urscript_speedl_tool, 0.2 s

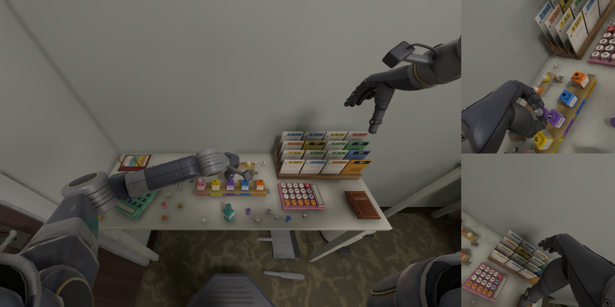R 342 260 371, 0 100 0, 0 0 100, 96, tips 15 -12 123, 21 106 124, 4 106 125, -13 107 122, -28 104 102. L -1 556 387, -4 100 3, -43 1 -90, 19, tips 15 -29 124, 23 -63 125, 6 -63 125, -10 -43 56, -22 -41 51. Base. Head 0 48. Camera 694, 0 74 67, 100 0 0

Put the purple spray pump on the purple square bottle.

speedl(in_tool([0.000, 0.000, 0.000, 0.00, 0.00, 0.00]), a=5) # right
rq_move(0) # right
set_thumb([0.000, 0.000, 0.000]) # right
set_index([0.000, 0.000, 0.000]) # right
set_middle([0.000, 0.000, 0.000]) # right
set_ring([0.000, 0.000, 0.000]) # right
set_little([0.000, 0.000, 0.000]) # right
speedl(in_tool([0.000, 0.003, 0.092, 0.00, 0.00, 0.00]), a=5) # left
rq_move(244) # left
set_thumb([0.000, 0.000, 0.000]) # left
set_index([0.000, 0.000, 0.000]) # left
set_middle([0.000, 0.000, 0.000]) # left
set_ring([0.000, 0.000, 0.000]) # left
set_little([0.000, 0.000, 0.000]) # left
set_base([0.000, 0.000, 0.00])
set_head([0.00, 0.00])
